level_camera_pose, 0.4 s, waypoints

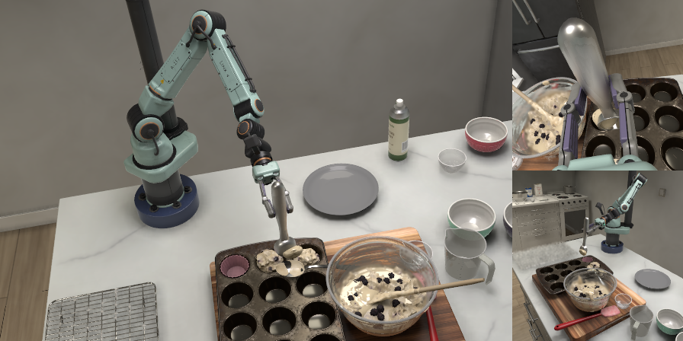R -60 961 965, 26 25 -93, -96 -3 -28, 26. Camera 1266, -7 66 75, 99 11 0
R485740491526525407404497472026

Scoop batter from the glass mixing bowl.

R470739509492491401401495509000
